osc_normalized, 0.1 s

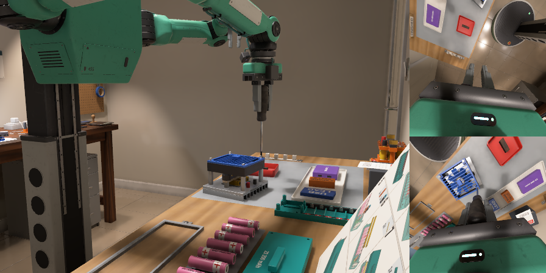R 590 107 240, 0 1 -100, 45 89 1, 29. L 415 341 442, 0 -1 -100, -96 -27 0, 18. Base. Camera 877 -851 309, -43 89 -15, 90 44 -1

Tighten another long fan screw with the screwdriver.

[-0.005, 0.003, 0.000, -0.004, -0.001, -0.334, 1.00, 0.000, 0.000, 0.000, 0.000, 0.000, 0.000, 0.68, 0.000, 0.000, 0.000]
